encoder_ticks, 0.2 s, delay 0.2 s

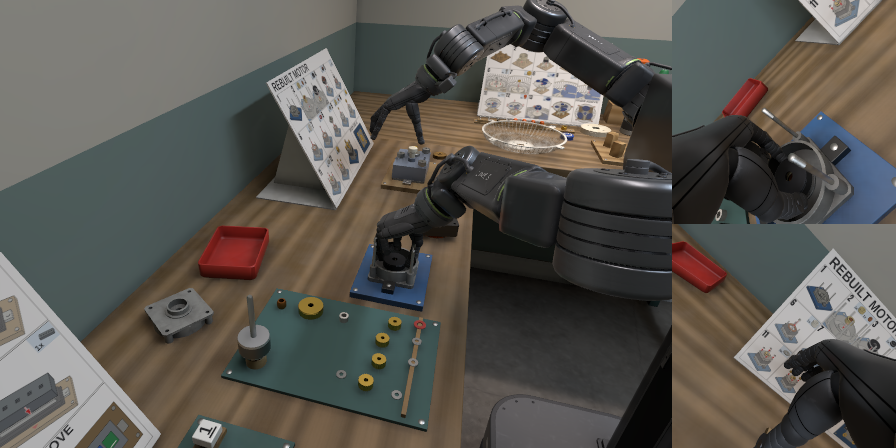R joints 119 39 -110 107 76 -68 72, 554 -122 161, 0 0 -100, 100 0 0, 81, tips 13 -10 103, 18 89 104, 3 90 105, -11 90 102, -24 88 86. L joints 106 48 -116 123 53 -63 83, 503 142 41, 1 0 -100, -100 8 -1, 21, tips 12 -16 104, 12 -62 105, 5 -38 53, -9 -36 47, -18 -35 42. Torso joints 640. Base. Camera 433 777 482, 23 -83 -51, -96 -28 2
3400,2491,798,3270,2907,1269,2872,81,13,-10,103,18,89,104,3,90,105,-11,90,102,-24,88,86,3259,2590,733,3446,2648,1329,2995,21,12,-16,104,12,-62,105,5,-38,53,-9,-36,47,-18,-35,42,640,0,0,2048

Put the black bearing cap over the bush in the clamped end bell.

3400,2491,798,3270,2907,1269,2872,81,13,-10,103,18,89,104,3,90,105,-11,90,102,-24,88,86,3258,2588,733,3444,2653,1329,2993,22,12,-15,104,12,-63,105,5,-38,53,-9,-36,46,-18,-34,43,640,0,0,2048
